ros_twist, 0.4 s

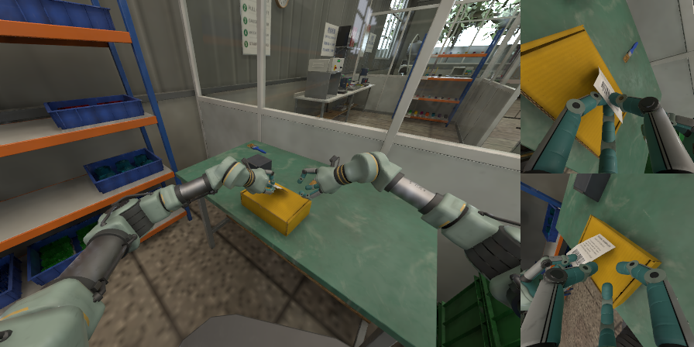R 659 -45 164, 40 62 -67, -36 -56 -74, 32, tips 0 -24 146, 21 12 147, -21 12 146. L 669 81 145, 66 -43 -62, 52 -34 79, 0, tips 0 12 145, 6 0 146, -5 0 146. Base. Camera 115 17 561, 83 16 -54, 19 -98 0

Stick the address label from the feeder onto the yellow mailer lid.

right_twist: {linear: {x: 0.072, y: 0.141, z: -0.079}, angular: {x: 0.00, y: 0.00, z: 0.00}}
right_gripper: {position: 0.033}
right_thumb: {thumb_x: 0.000, thumb_y: 0.000, thumb_z: 0.000}
right_index: {index_x: 0.000, index_y: 0.000, index_z: 0.000}
right_middle: {middle_x: 0.000, middle_y: 0.000, middle_z: 0.000}
left_twist: {linear: {x: -0.023, y: 0.014, z: -0.073}, angular: {x: 0.07, y: 0.12, z: 0.00}}
left_gripper: {position: 0.006}
left_thumb: {thumb_x: 0.000, thumb_y: 0.000, thumb_z: 0.000}
left_index: {index_x: 0.000, index_y: 0.000, index_z: 0.000}
left_middle: {middle_x: 0.000, middle_y: 0.000, middle_z: 0.000}
cmd_vel: {linear: {x: 0.000, y: 0.000}, angular: {z: 0.000}}
